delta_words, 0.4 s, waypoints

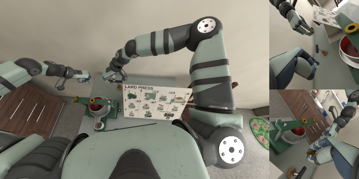R -146 482 291, 0 100 1, -99 0 -11, 9, tips 13 26 105, 21 46 106, 6 49 105, -9 36 47. L -295 507 297, 0 100 0, -90 0 -43, 0, tips 18 -37 68, 14 -41 105, 5 -36 63, -8 -34 56. Base. Head -8 64. Camera 738, 0 90 43, 100 0 0

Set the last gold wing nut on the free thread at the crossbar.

R left 6 up 27 near 94 ccw 8 close 9t502518493i497491496m499491496r500500500 L right 1 near 1 tipaway 0t500500500i500501500m500500499r500500500 B500500500 E500500
